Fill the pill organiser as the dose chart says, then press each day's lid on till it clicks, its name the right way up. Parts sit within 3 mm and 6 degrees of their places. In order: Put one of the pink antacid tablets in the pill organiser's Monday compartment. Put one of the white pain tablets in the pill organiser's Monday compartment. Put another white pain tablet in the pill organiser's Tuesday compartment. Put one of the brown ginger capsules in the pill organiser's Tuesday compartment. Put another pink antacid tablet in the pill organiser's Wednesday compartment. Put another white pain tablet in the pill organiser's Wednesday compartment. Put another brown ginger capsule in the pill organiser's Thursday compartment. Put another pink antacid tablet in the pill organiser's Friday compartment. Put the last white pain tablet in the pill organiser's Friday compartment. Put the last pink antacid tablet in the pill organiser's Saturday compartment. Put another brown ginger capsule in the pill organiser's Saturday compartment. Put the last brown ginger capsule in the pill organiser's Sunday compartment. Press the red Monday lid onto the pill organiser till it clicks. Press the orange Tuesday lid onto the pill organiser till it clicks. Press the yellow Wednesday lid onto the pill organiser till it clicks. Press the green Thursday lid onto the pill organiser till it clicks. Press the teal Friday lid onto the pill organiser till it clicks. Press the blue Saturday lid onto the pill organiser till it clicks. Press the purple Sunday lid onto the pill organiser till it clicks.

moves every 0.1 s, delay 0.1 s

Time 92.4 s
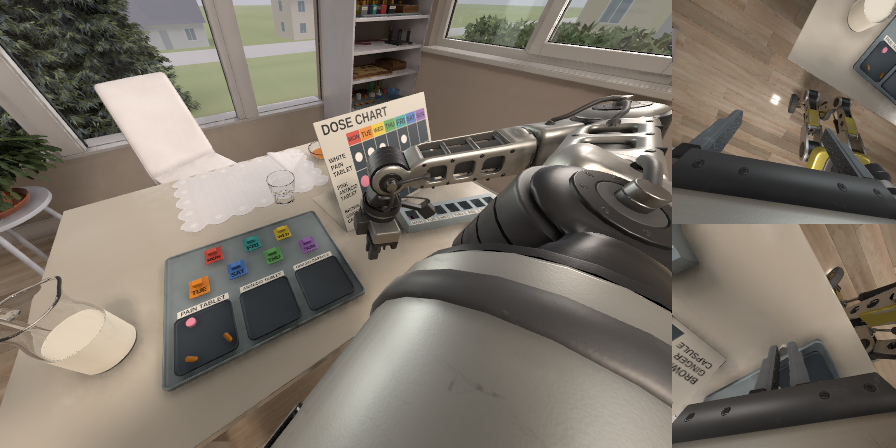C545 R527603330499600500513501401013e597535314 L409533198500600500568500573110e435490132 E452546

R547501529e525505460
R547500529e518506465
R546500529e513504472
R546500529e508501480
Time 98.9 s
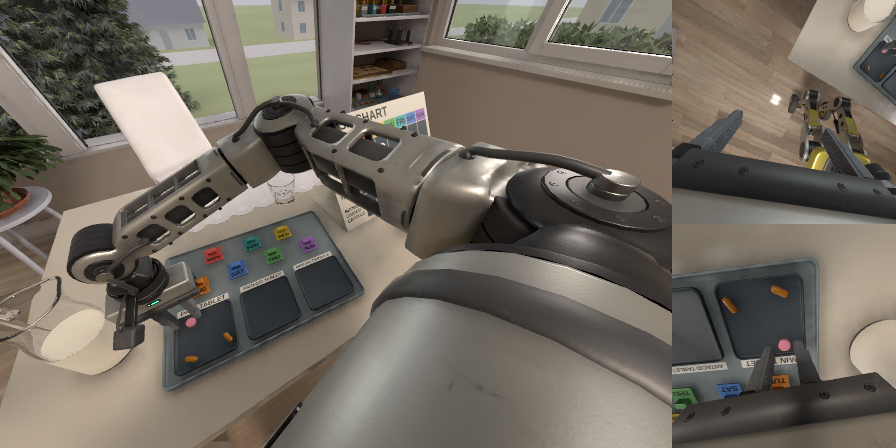C545 R427613294500600500416500446028e487534327 L409534198500600500568500573110e435490132 E452546

R500500500
hold
hold
R500504499
R500507499
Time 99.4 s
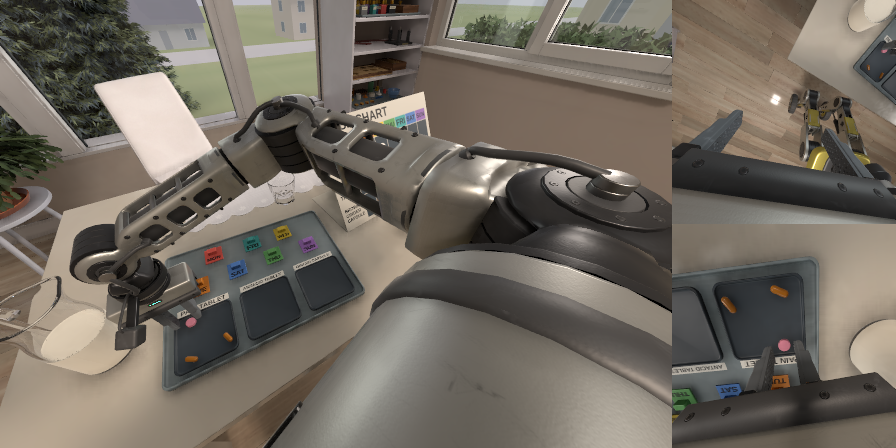C545 R427613294499600500416500446028e487534327 L409534198500600500568500573110e435490132 E452546

R500508499
R500508500500500499497
R500506500
R500503500500500500497
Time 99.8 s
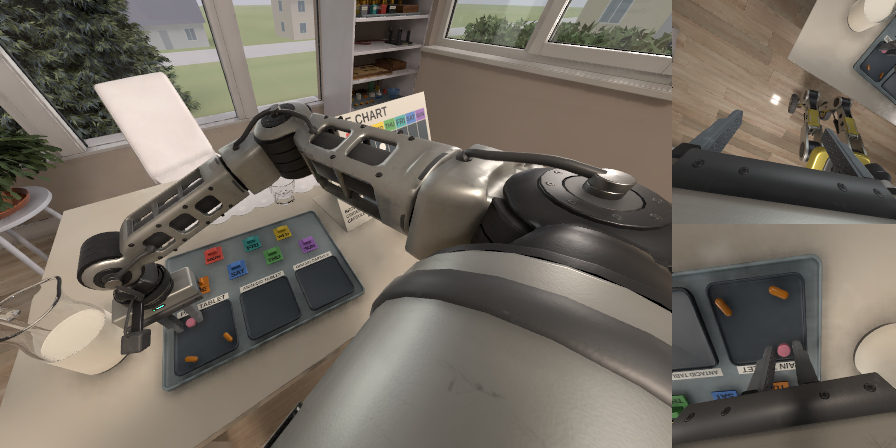C545 R427617294500600500416500446025e486536326 L409534198500600500568500573110e435490132 E452546

R500501500
R500500500500500500497
R500500500
R500500500500500500497
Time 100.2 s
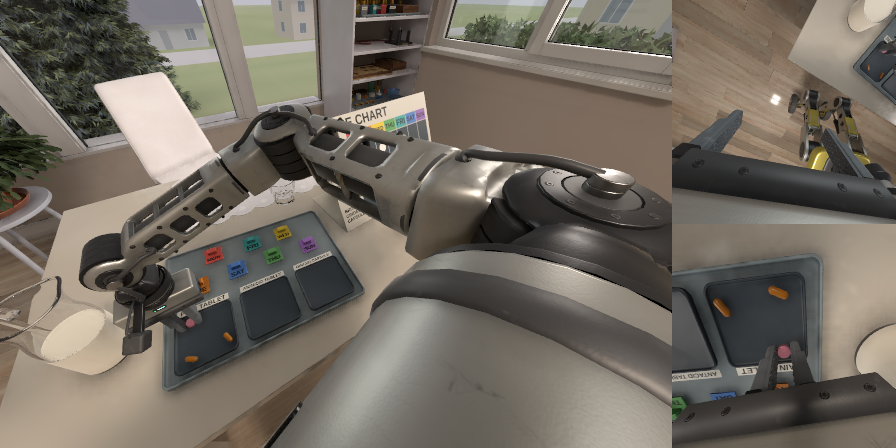C545 R427617294500600500416500446019e486536326 L409534198500600500568500573110e435490132 E452546

hold
R500500500500500500497
R500499500
R502491501
R506482503499499501500
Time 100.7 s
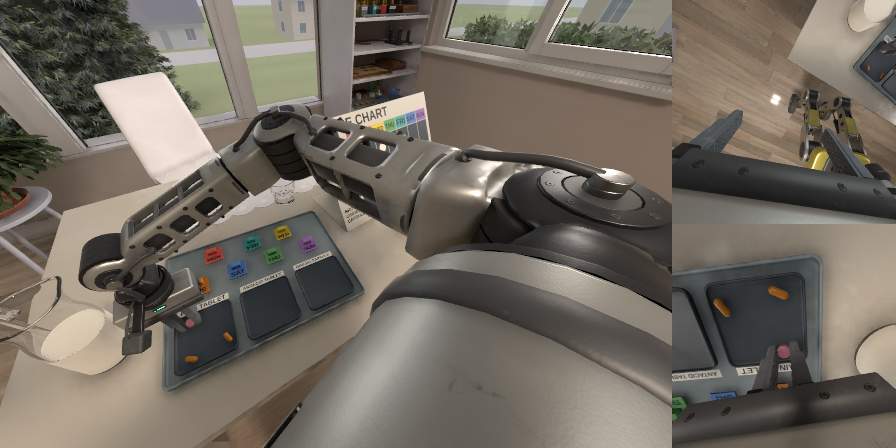C545 R427615294500600500416500446016e486535327 L409534198500600500568500573110e435490132 E452546

R520476507499496501500
R535476513500494500500
R544481517500494499500
R549488518500494499500
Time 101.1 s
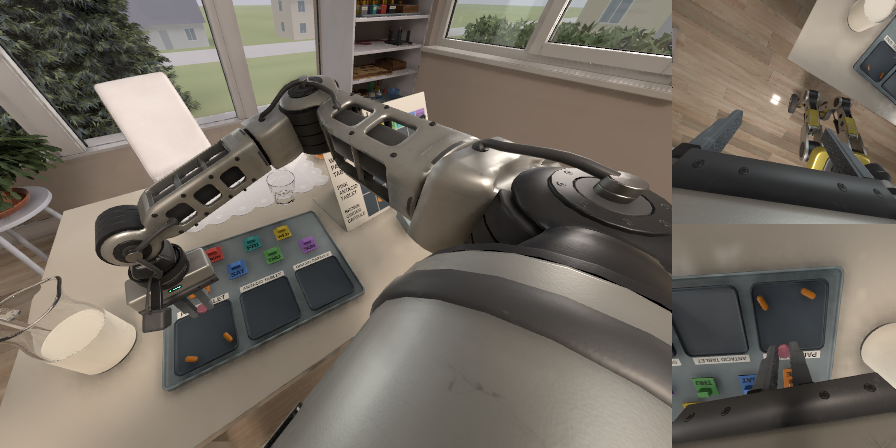C545 R440605299499600500420499440016e499528336 L409534198500600500568500573110e435490132 E452546

R551494518500493499500
R551497519500493500500e548491518
R551499519500493500500
R551499519500493499500
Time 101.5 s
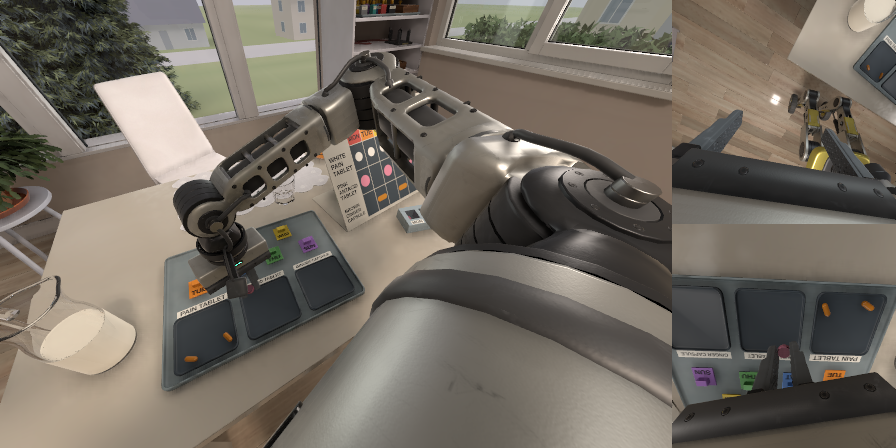C545 R463603307499600500427499432016e521524344 L409533198500600500568500573110e435489132 E452546

R551500519500494499500
R551501519500494499500
R551500519500493499500
R550500520500493500500e564502489
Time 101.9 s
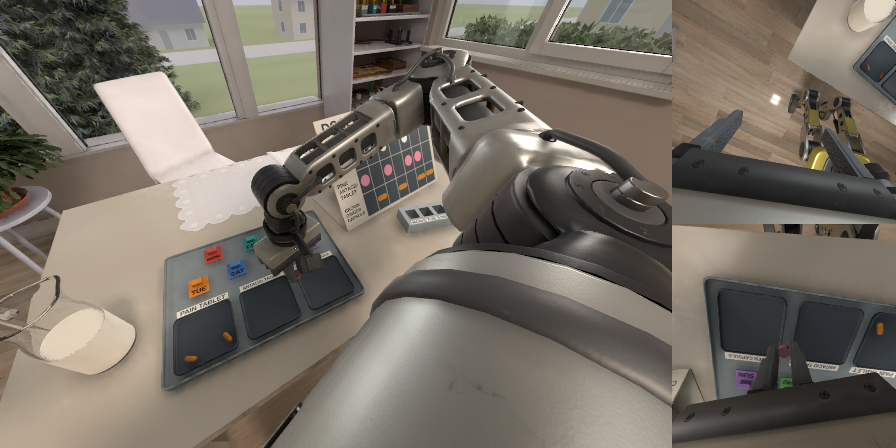C545 R486603315500600500434499425016e548525344 L409533198500600500568500573110e435489132 E452546

R550500520500494500500
R550500520500494499500
R551501520500493499500
R551500520500493499500
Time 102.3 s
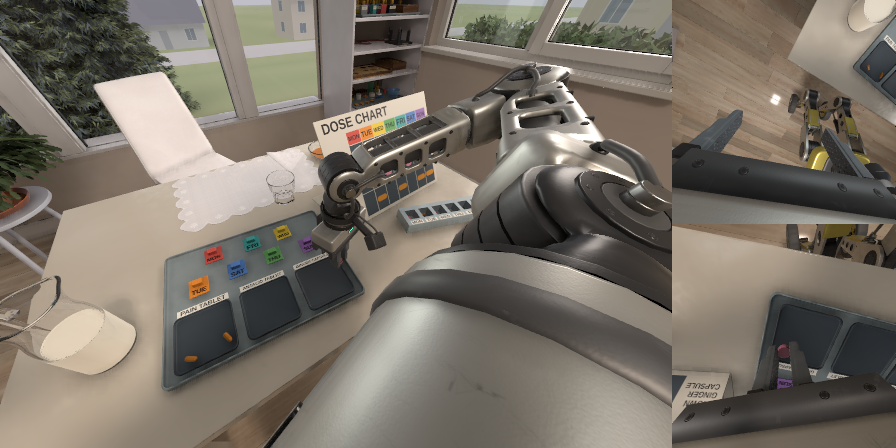C545 R509603323499600499442499418016e578530332 L409533198500600500568500573110e435490132 E452546

R551500520500494499500
R550500521500494500500
R550501521500493500500e538513449
R550500521501493499500e528512453
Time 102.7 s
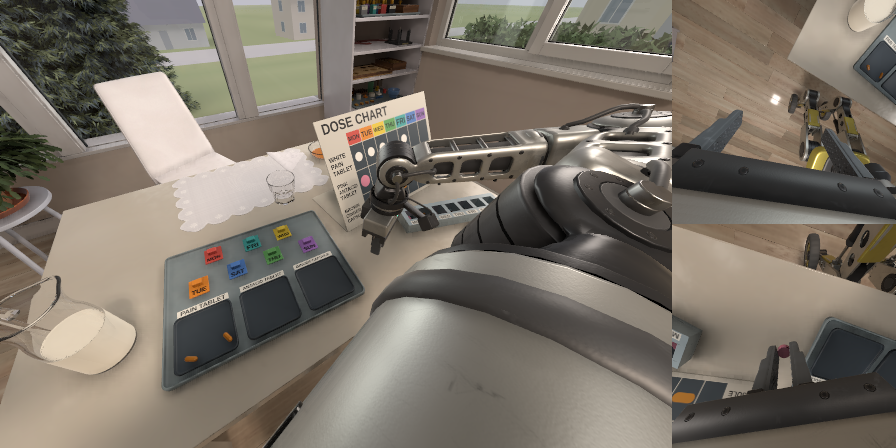C545 R531603332499600499451499413016e599536310 L409533198500600500568500573110e435490132 E452546

R550500522501493499500
R549500523500493500500
R549500523500493500500e510502472
R549500524500493499500e507502479
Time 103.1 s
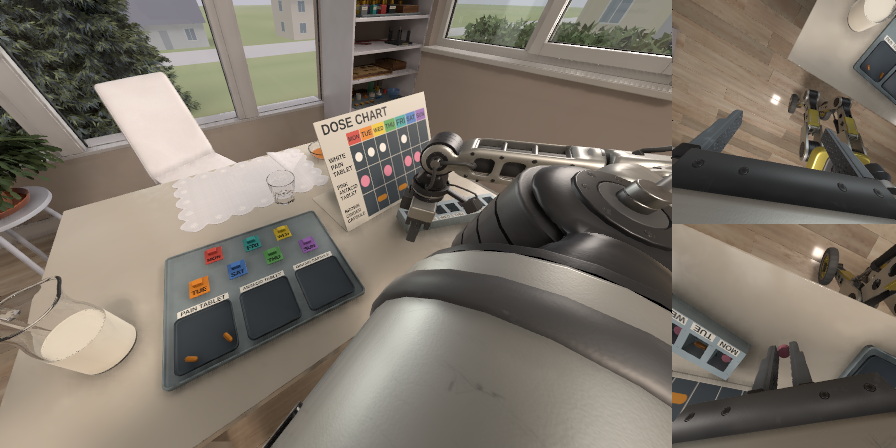C545 R554603341499600499460499408016e606538293 L409534198500600500568500573110e435490132 E452546

R548500524500493499500e505500485
R548500525501493499500e503499490
R547500526501493500500e501499496
R546500528500493500500e499499504
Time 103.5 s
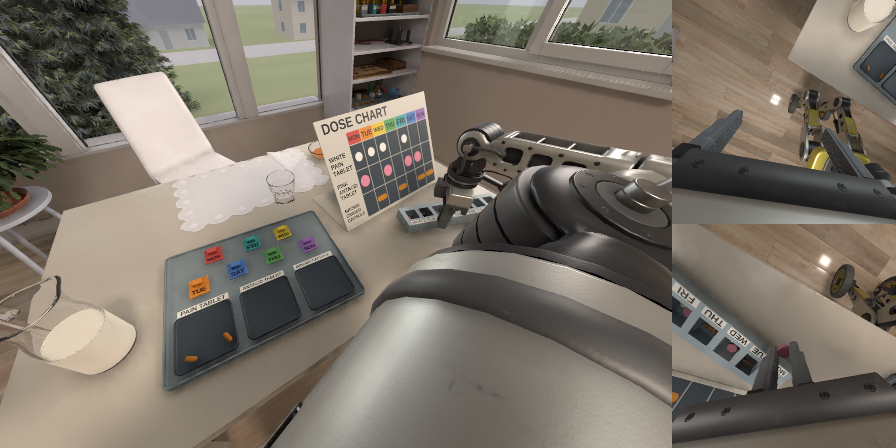C545 R576603352500600499469499405016e608538288 L409533198500600500568500573110e435490132 E452546

R544501530500493500500e497499511
R544501532501493499500e495500516
R543501532501493499500e493500521
R542502532500493499500e491499524
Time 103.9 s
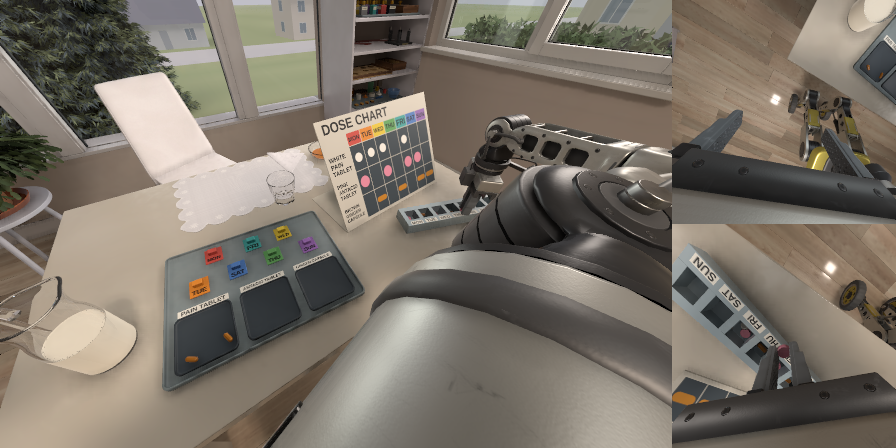C545 R596604365500600499479499402016e606538295 L409534198500600500568500573110e435490132 E452546

R540505531500493499500e488499529
R535508527501494499500e487501529
R523511519
R511514510
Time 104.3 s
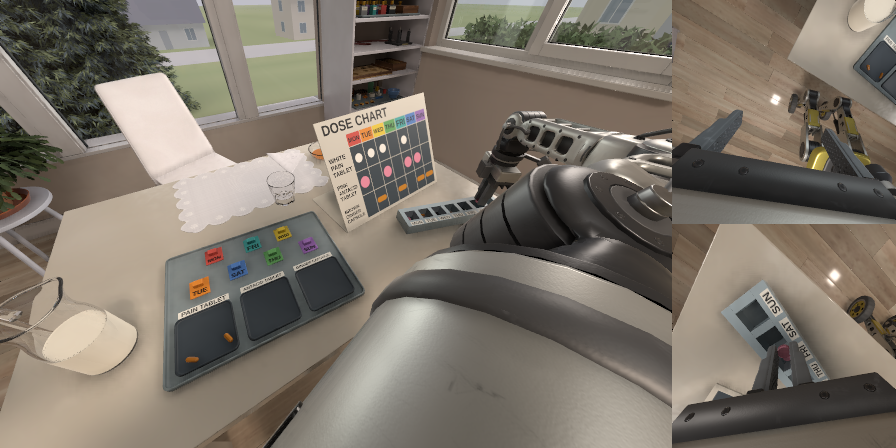C545 R611608376500600499487499401016e601539306 L409534198500600500568500573110e435490132 E452546

R504511504
R501506502500500500500
hold
hold
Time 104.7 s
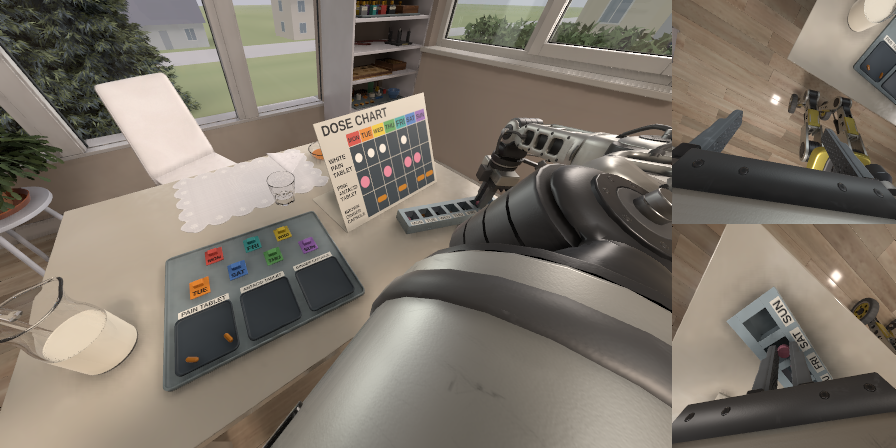C545 R612611377500600499487499401016e600539308 L409534198500600500568500573110e435490132 E452546

hold
R500500500500500500509
hold
hold
hold
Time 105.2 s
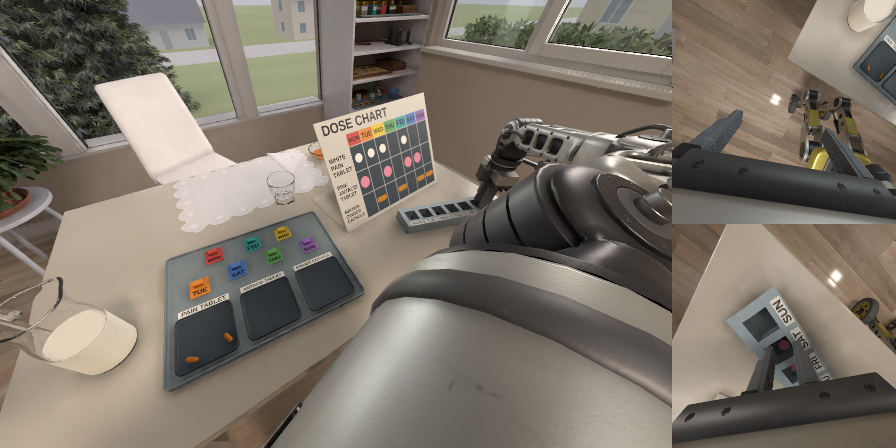C545 R612611377500600499487499401025e600539308 L409534198500600500568500573110e435490132 E452546

R497497498
R493491496
R483489489501501499497
R469490482501503500500
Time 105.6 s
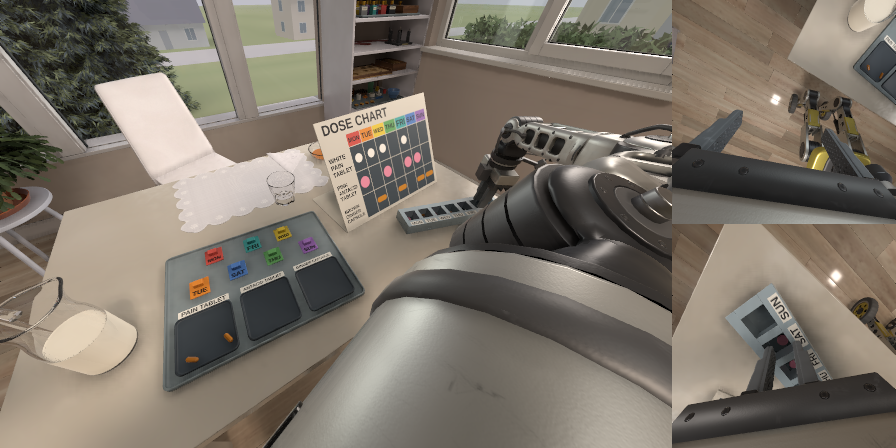C545 R609609376500600500487500401025e602538304 L409534198500600500568500573110e435490132 E452546

R460492477500504500497e511501478
R456495474499504500500e509501479
R455498473500504500500e507500483
R454499474500504501500e504500489
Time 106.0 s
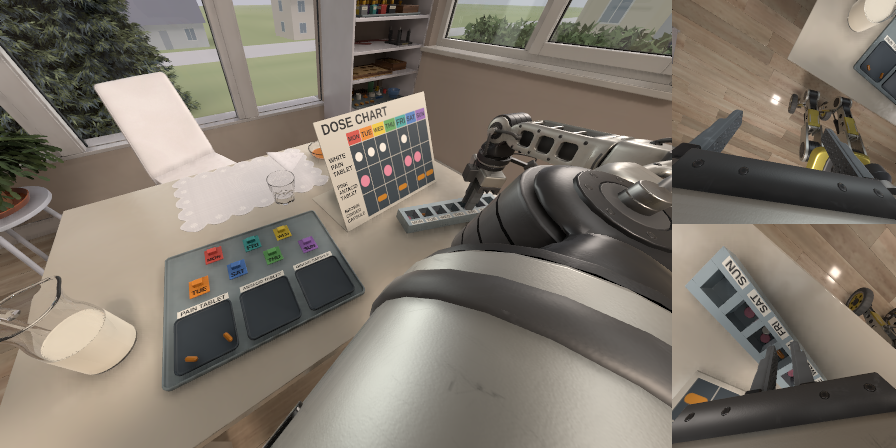C545 R591605366501600500481501402019e606537295 L409533198500600500568500573110e435490132 E452546

R454500474499504501500e502500494
R454500473499504501500e501499497
R455500473499504500500e500501500
R455500474500504500500e498500505
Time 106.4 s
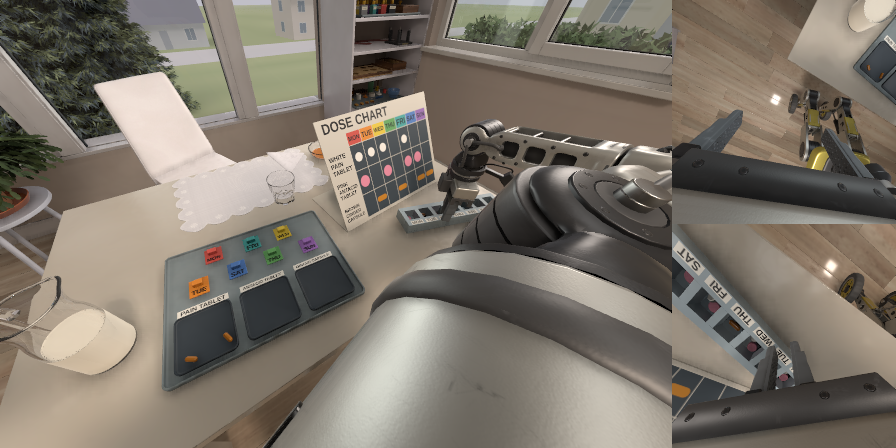C545 R571604354501600500475501403019e607537293 L409533198500600500568500573110e435489132 E452546

R455500475500504501500e497500508
R455500474499504501500e495501513
R455501474499504500500e493500519
R455500474500504500500e489500524
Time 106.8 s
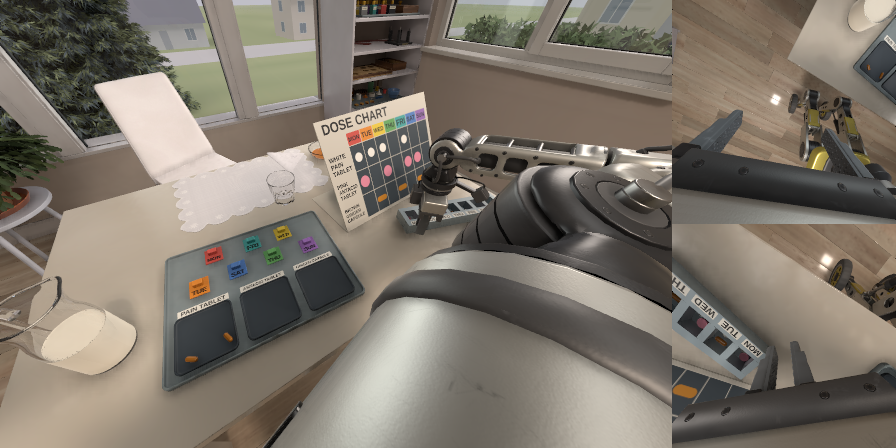C545 R551605343501600500470500405019e604537299 L409534198500600500568500573110e435490132 E452546

R455500474500504501500
R455500474500504501500
R455500474500504500500
R455500474499505500500
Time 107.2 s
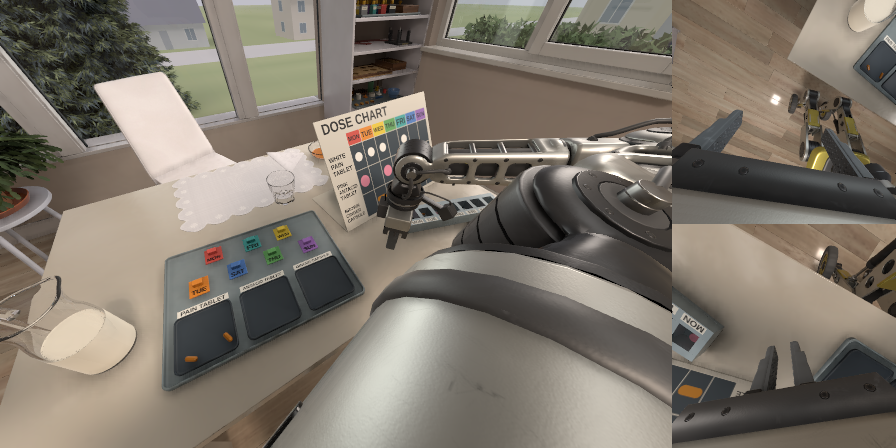C545 R530604332501600501464501407019e596534315 L409533198500600500568500573110e435490132 E452546

R455500474499505501500
R455500474500504501500
R455500473500504500500
R455500474500505500500e434485536
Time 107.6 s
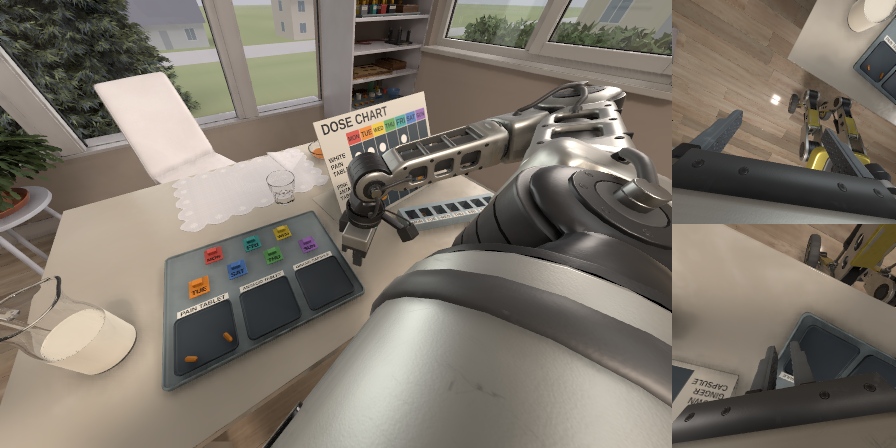C545 R510605321501600500458501409019e574530335 L409533198500600500568500573110e435490132 E452546

R454500475500505501500
R454499475500504501500
R455500473499504500500
R455500473499504500500e434498505
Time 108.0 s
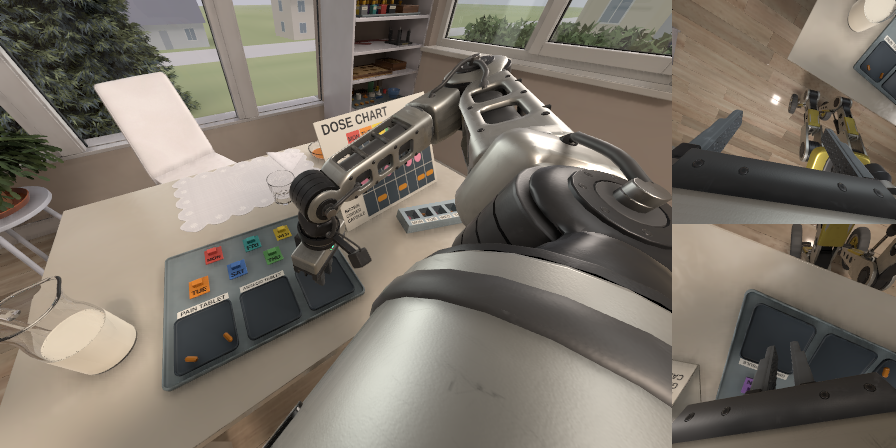C545 R489605310501600501452501412019e543526345 L409533198500600500568500573110e435490132 E452546

R455500474500504501500e438498499
R455501474500504501500e441502493
R455502474500504500500e444502489
R455503474500504500500
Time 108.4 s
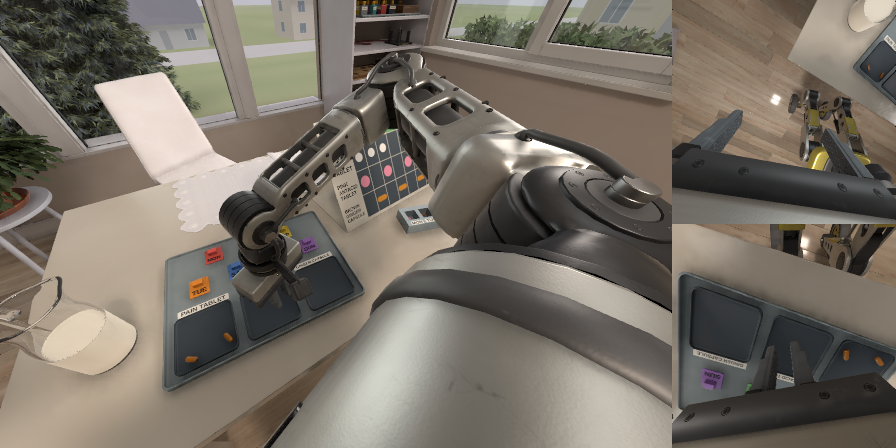C545 R469605298501600500447501415019e516526343 L409534198500600500568500573110e435490132 E452546

R457505475500503501500
R461508477500503501500
R471511484
R485514492
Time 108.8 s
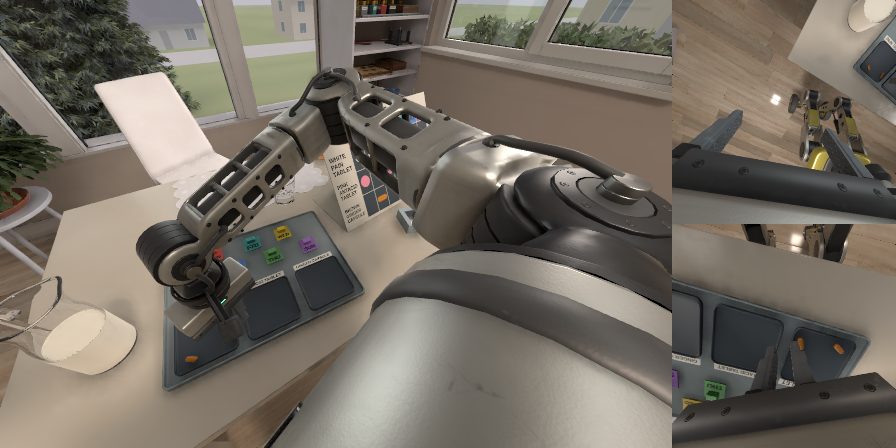C545 R451608288501600500442501418019e498530335 L409534198500600500568500573110e435490132 E452546

R494513497
R499508499
R500504500
hold
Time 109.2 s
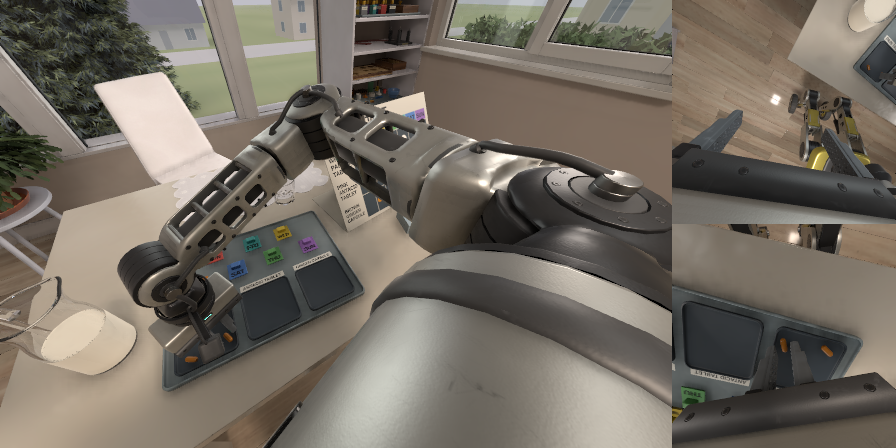C545 R448613286501600500442501418019e496533334 L409534198500600500568500573110e435490132 E452546

hold
hold
R500503500499502500500
R500506500499503500500
R500507501
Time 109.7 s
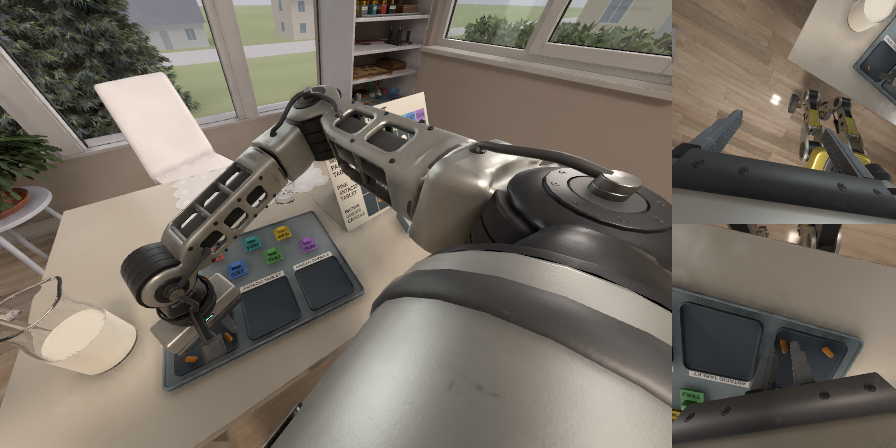C545 R448614286500600499441500419019e496534334 L409534198500600500568500573110e435490132 E452546

R500506500500500501497
R500505500
R500503500500500500497
hold
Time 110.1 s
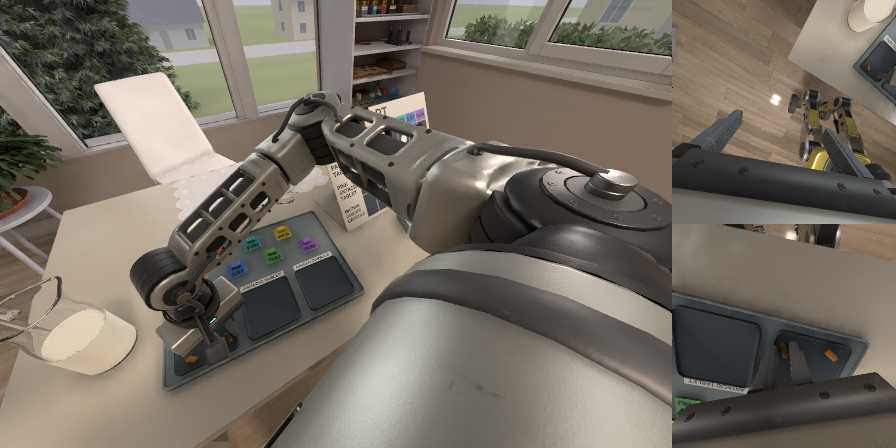C545 R448616287500600499440499420013e496535334 L409534198500600500568500573110e435490132 E452546

R500501500500500500497
hold
R500500500500500500497
hold
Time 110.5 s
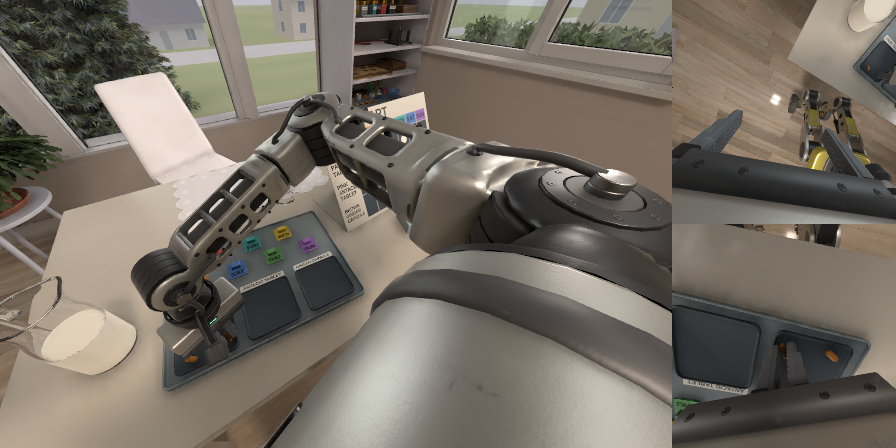C545 R448616287500600499440499420008e496535334 L409534198500600500568500573110e435490132 E452546

hold
R502491501
R506482503501499499500
R519477511501496499500e517480512
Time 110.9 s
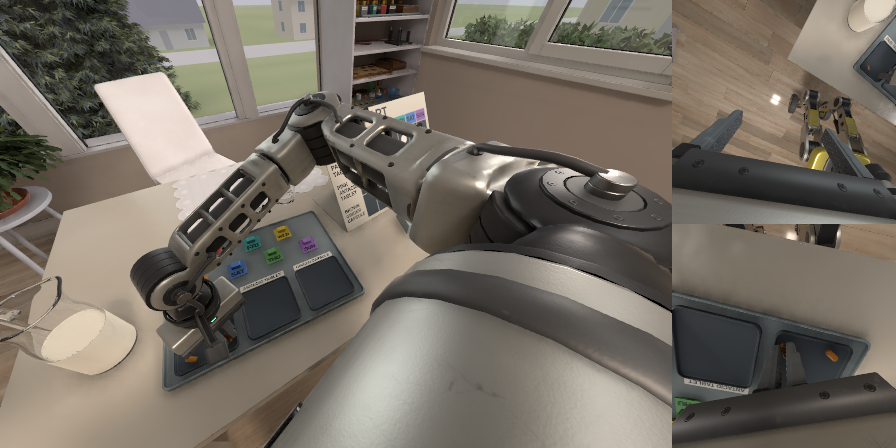C545 R449614287500600500441500420008e497533335 L409534198500600500568500573110e435490132 E452546

R532477518500494500500
R541482523500494500500
R545489524500493500500
R547494525500493500500
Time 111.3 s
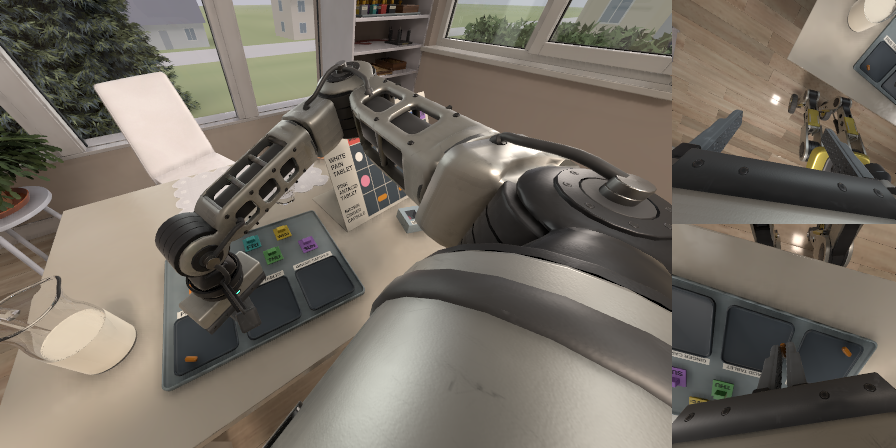C545 R464605295500600500448500415008e516526343 L409533198500600500568500573110e435490132 E452546

R547497526500493499500
R547499526500493499500e560495505
R547499525500493499500
R547500525500493500500
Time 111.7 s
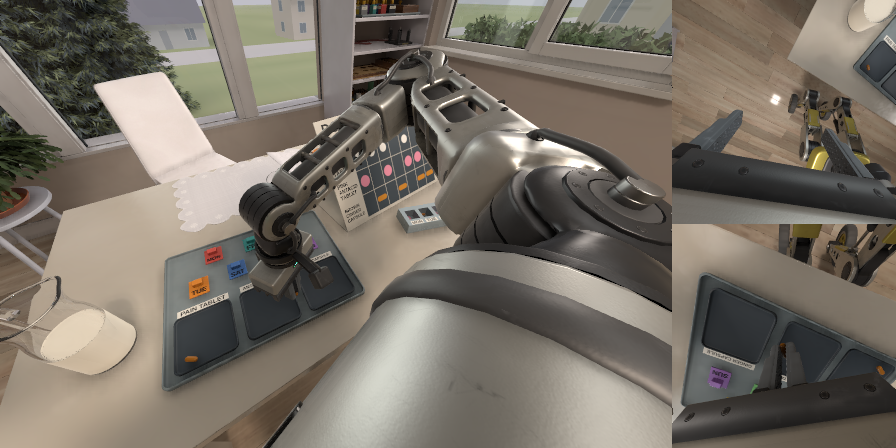C545 R485604306500600500458500409008e544525345 L409534198500600500568500573110e435490132 E452546

R547501526500493500500
R546500526500493499500
R546500525501493499500
R547500525501493500500
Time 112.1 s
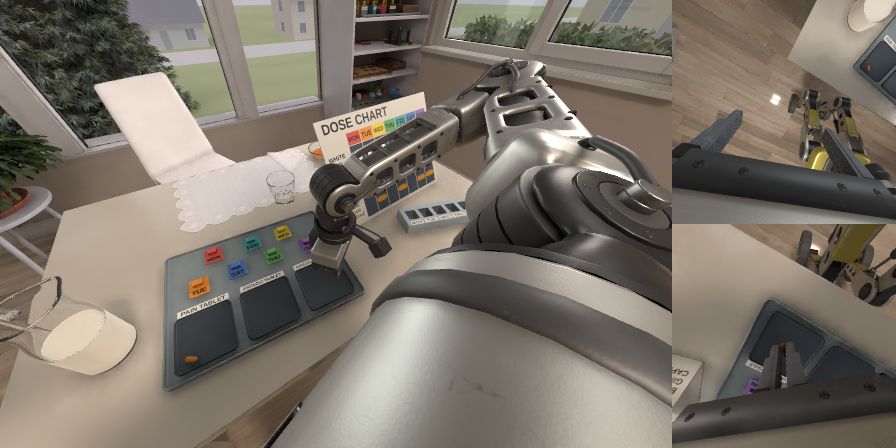C545 R506604317500600500468500405008e576529334 L409534198500600500568500573110e435490132 E452546

R547500526500494500500
R547500527500493499500
R547501526500493499500
R547500526500493499500
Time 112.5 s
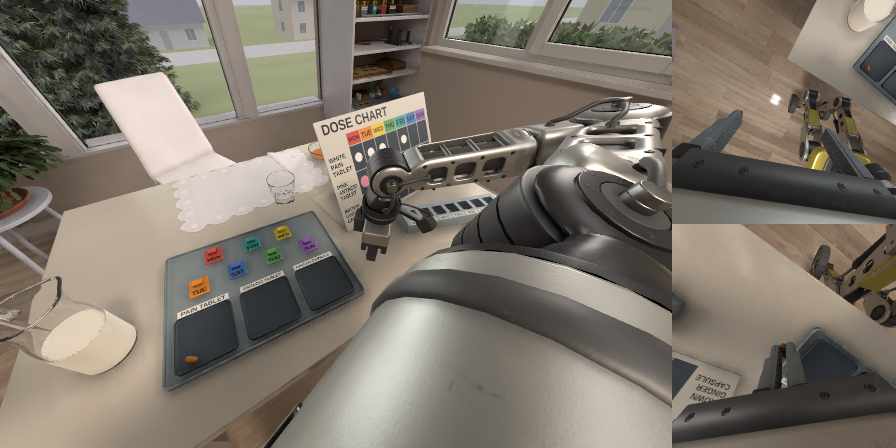C545 R527604328500600500478500403008e598535311 L409534198500600500568500573110e435490132 E452546

R547500526501493499500e522505460
R546500526501492500500e516505465
R546500526500492500500e512500472
R546500527500493500500e508499479
